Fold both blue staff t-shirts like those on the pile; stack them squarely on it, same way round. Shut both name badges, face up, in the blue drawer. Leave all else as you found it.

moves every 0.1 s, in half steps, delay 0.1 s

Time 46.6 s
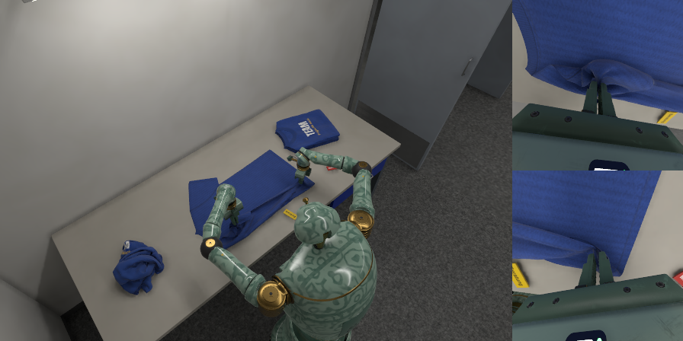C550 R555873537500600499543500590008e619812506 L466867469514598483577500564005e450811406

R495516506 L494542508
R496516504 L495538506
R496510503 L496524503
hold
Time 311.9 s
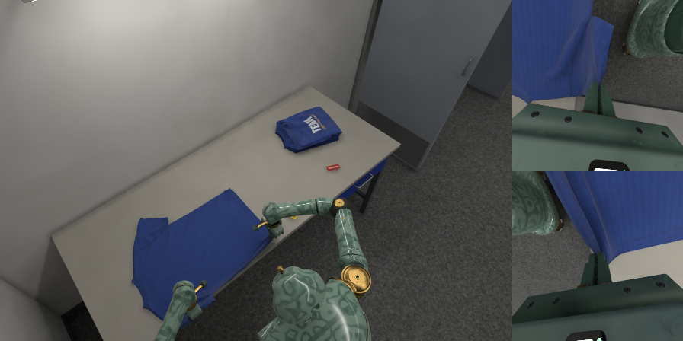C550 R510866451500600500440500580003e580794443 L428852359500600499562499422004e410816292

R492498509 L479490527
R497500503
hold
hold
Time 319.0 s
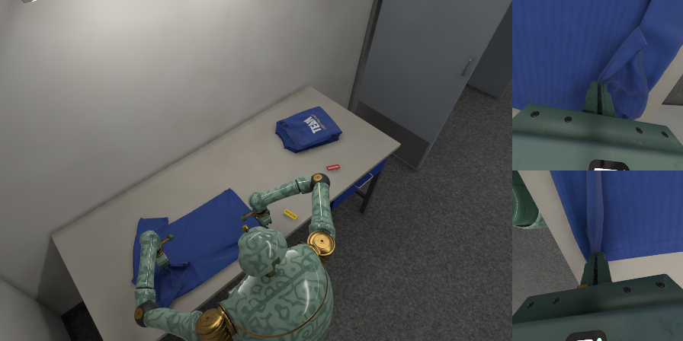C550 R500872463509599489440514579003e564796477 L386869412509599489561486422004e390826347

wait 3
R496506504499500499500 L500508506499500499500
R493514507497500497500 L502520510497500497500
R492518509497500497500 L502526513497500497500
R493516510497500497500 L502522510497500497500
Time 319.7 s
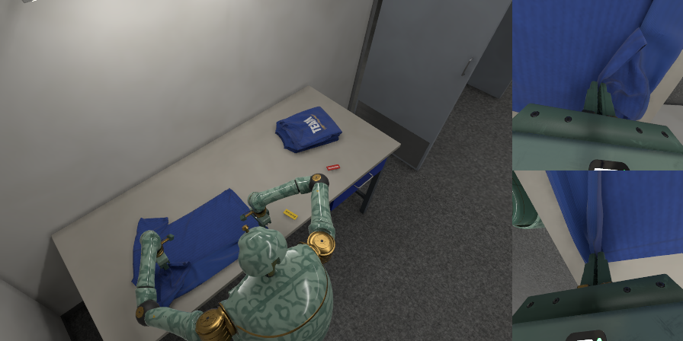C550 R499874465510599488440516579003e562798477 L386872414510599488561484422004e392827350

R495510506 L502512504
hold
hold
hold
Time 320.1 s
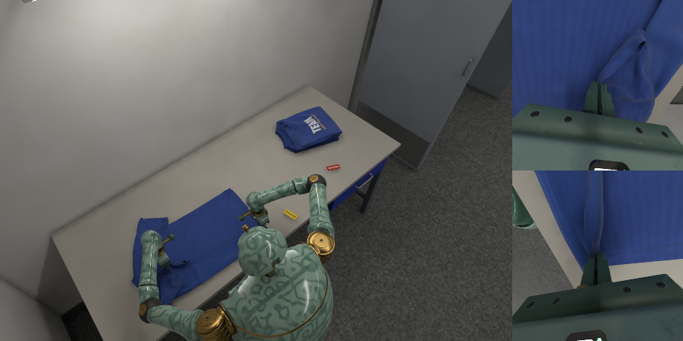C550 R498876466511599487441517579003e561799477 L386874415511598487561483422004e393828351

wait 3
R499498504500500500507 L496498504501500501507
R495498509501500501518 L495498509501500501517
R492498509 L493498510501500501500
R492498509501500501510 L493498510501500501511
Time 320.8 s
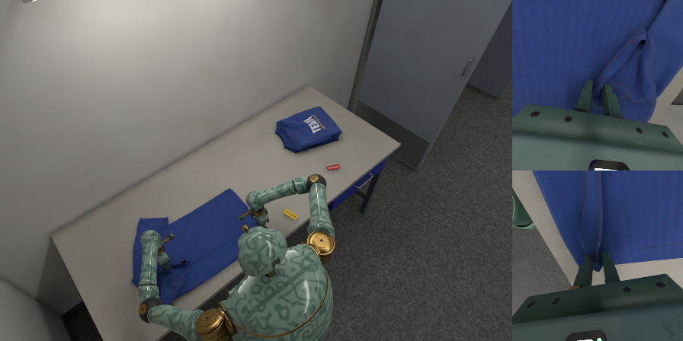C550 R497876467510599488441516579021e560799477 L386874416511599487561483422021e393828352

R492498509501500501500 L492498509501500501500
R493498510501500501511 L492498509503500503510
R493498510501500501500 L492498509
R493498507503500503500 L495498509501500501500
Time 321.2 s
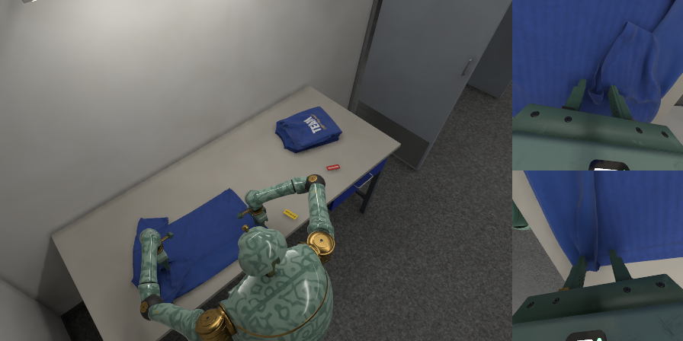C550 R496875469510599488440515579042e559799477 L384874418509599489561485422042e394828354

L497498506
hold
R500498500
hold
hold
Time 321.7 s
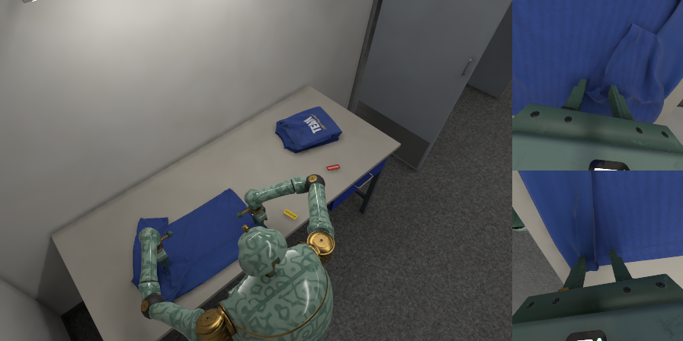C550 R495875470509599489440514579042e559799477 L383874419509599489561486422042e394828355

hold
R501502499509500508500 L500500500509500508500
R500504500518500513500 L500502500516500515500
R501504499522500517500 L500502500521500516500
R499504501519500518500 L499504501519500515500
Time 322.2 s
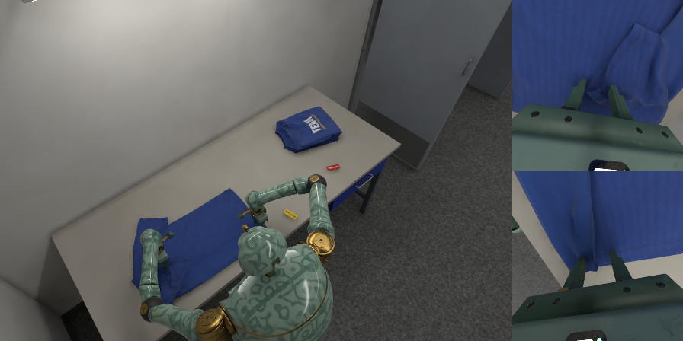C550 R495876470502600498440503580042e564799477 L383874419502600497562496421042e394831349

R492502509512500511500 L495504506512500511500
R487500518 L489502512
R484500521 L488502516
R484500521 L488500516
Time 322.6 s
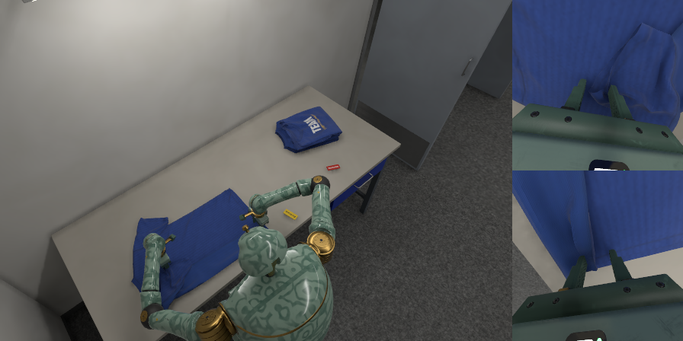C550 R493876473496600505440493580042e564800476 L381875421496600504562506421042e394832349

R485500519 L489500515501500501500
R487500518 L488500513
R491500510 L492500509501500501500
L499498501
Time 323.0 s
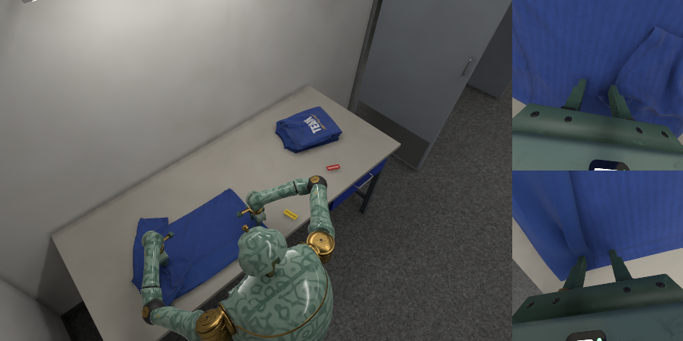C550 R490877477496600505440493580042e561801477 L379875425496600505562507422042e395832352

R500498500 L501498499
hold
R500498500
hold
R494488503 L496488502500502500500
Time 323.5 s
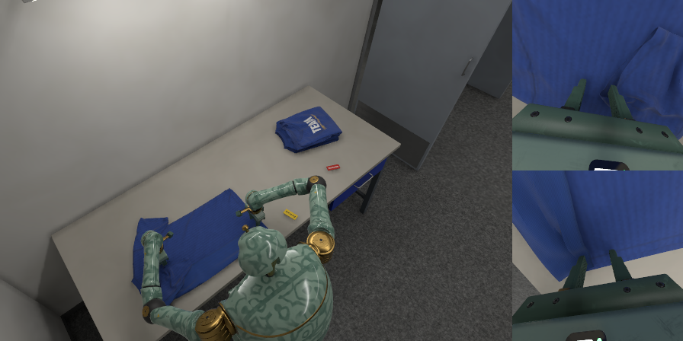C550 R489877477496600505440493580042e561801477 L379875425495600505562507421042e395832351

R484472512500498500500 L487472505499504499500
R473460518499498499500 L480460507499506499500
R466456520499498499500 L478456507499506499500
R460456517499496499500 L473454505499510499500
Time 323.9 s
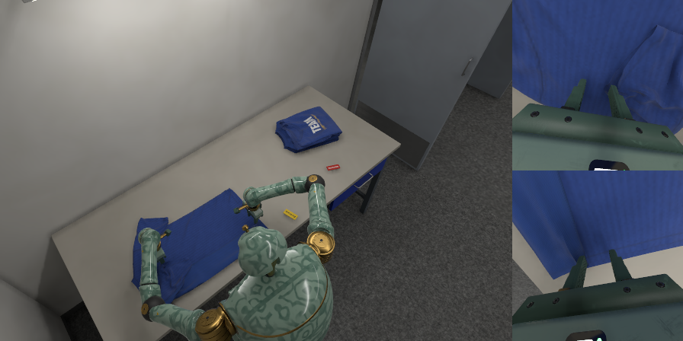C550 R485870480496600505439494579042e557797477 L375869426496600504559506419042e394827354

R453456516497494497500 L469452504499514499500
R447458514497492497500 L465452503497518500500
R440456513499492499500 L459450501496518499500
R432456509499492499500 L455448499497518497500
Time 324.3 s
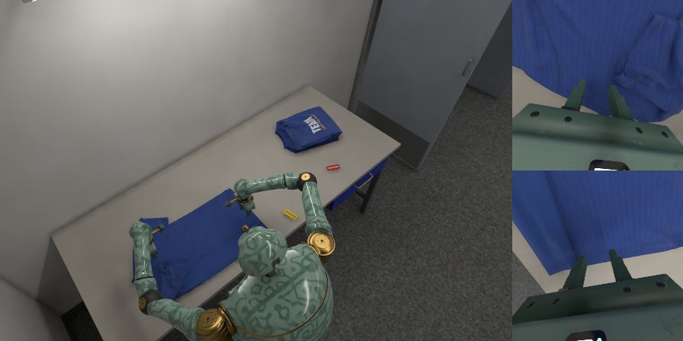C550 R474861484498600502435497576042e545793476 L368859427497600503549504413042e393820359

R425458505499492499500 L450448498499518499500
R418458504499492499503 L446448497497518500503
R411458503499492499500 L442448496497518500500
R429470500499494499500 L454458494497514500500
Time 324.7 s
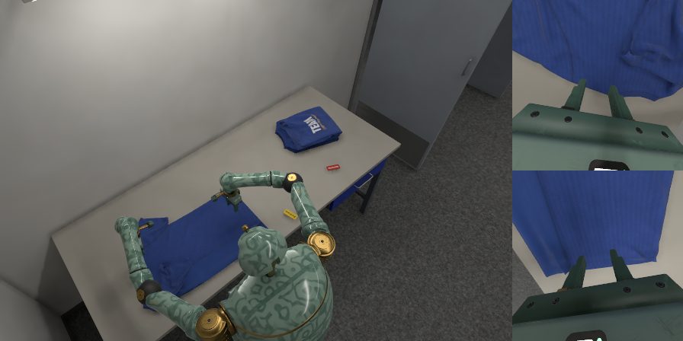C550 R457852485499600500431499572045e526790471 L357848426500600501537501407045e394808366

R467486497e460488482 L479478497
R496496499e493492496
hold
hold
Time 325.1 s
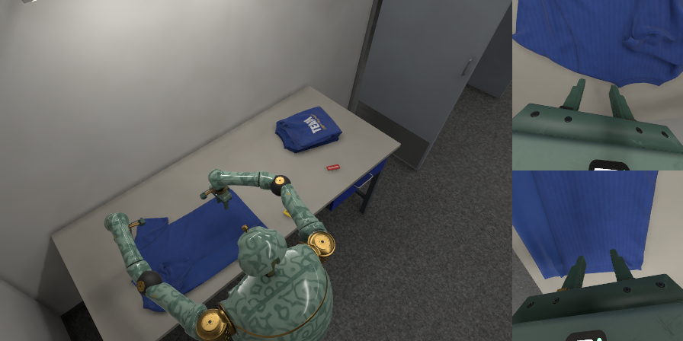C550 R451849485500600500429500571045e521789469 L353844426500600500533500405045e394804369

hold
hold
hold
hold
hold
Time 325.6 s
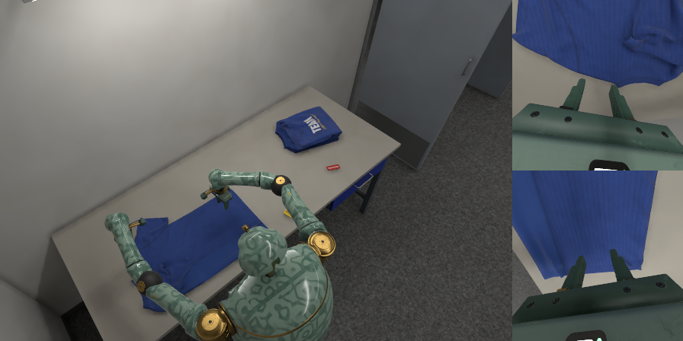C550 R451849485500600500429500571045e521789469 L353844426500600500533500406045e394805368

R500506500e499516501 L501506499e500514503
R500520500e499548510 L500522500e499536504
R500538500499498499500e501572514 L499540501499500499500e492554503
R500548503e499580518 L499548501e484564499
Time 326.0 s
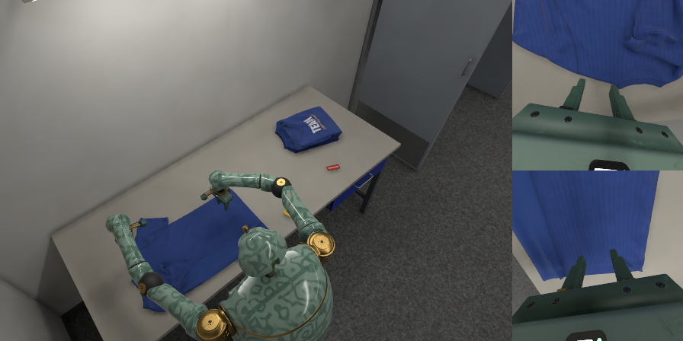C550 R451854485500600499429500570045e521798471 L353849426500600500533500406045e394811369

R500544503e502572518 L500544500e481564494
R501530499e504556517 L503530497e480552490
R501512496501500501500e503534511 L503510497501500501500e482526487
R503500497e503512506 L503498497
